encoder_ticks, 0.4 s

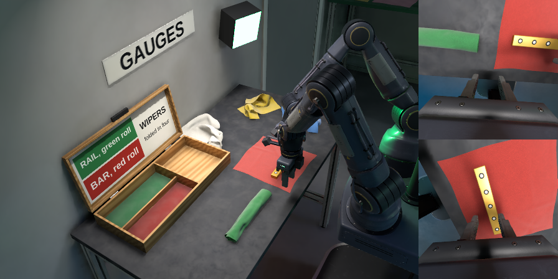R joints -24 46 -2 104 -27 41 -34, 431 -42 60, 0 0 -100, 98 -20 0, 42. L joints -23 30 -7 123 -27 36 40, 358 120 84, 0 0 -100, -1 -100 0, 42. Torso joints 492. Base. Camera -31 1070 1068, 48 -63 -62, -82 -56 -7
1773,2573,2030,3227,1746,2520,1661,42,1787,2392,1973,3447,1735,2460,2505,42,492,0,0,2048

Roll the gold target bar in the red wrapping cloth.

1751,2530,1975,3286,1784,2488,1807,42,1775,2407,1974,3441,1736,2456,2519,42,492,0,0,2048
